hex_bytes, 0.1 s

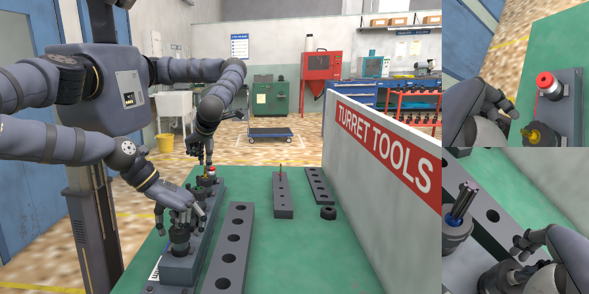R -108 373 582, 0 100 0, 100 0 3, 63, tips 13 7 124, 24 85 125, 7 85 125, -10 41 61, -22 40 55. L -65 321 880, 0 100 0, 45 0 -89, 24, tips 15 -19 124, 15 -72 126, 6 -44 74, -10 -40 66, -21 -39 60. Base. Camera 494, -1 29 96, 100 4 0

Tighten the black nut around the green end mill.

80880376280E8007F25768008008008008008007F47F38008008008008008008007FD7FA80780280158AC528047E97FA80684F7F47FF7FD7E9800800800800800800800800800
